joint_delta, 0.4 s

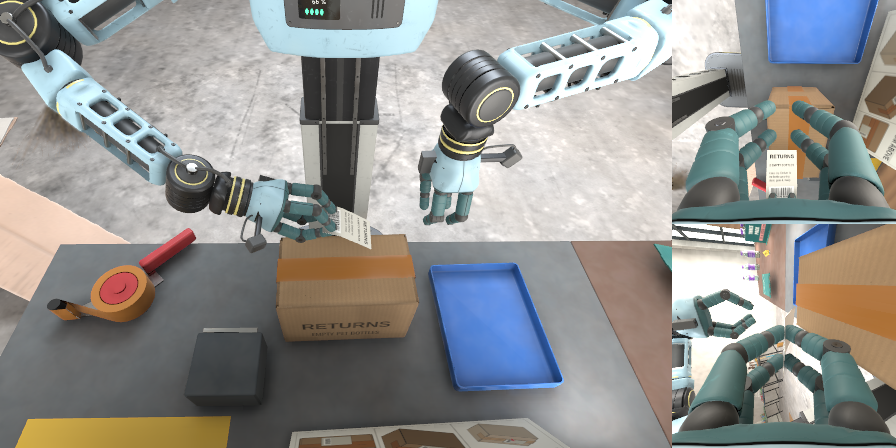R joints 65 58 -100 111 -29 28 -99, 384 -29 255, 0 92 -38, 1 -38 -92, 0, tips 18 -4 130, 19 6 130, -19 5 130, -19 -6 130. L joints 85 51 -95 124 -98 85 75, 380 152 274, 0 1 -100, 100 3 0, 16, tips 19 16 131, 19 -17 131, -19 -16 131, -19 16 131. Torso joints 840. Base. Camera 769 -23 739, -61 1 -79, 1 100 1

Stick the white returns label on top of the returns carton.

R516501491492489523514501t500514492i500479488m500481488r500521488 L499499500500499499501499t500500500i500501500m500500500r500500500 B500500500
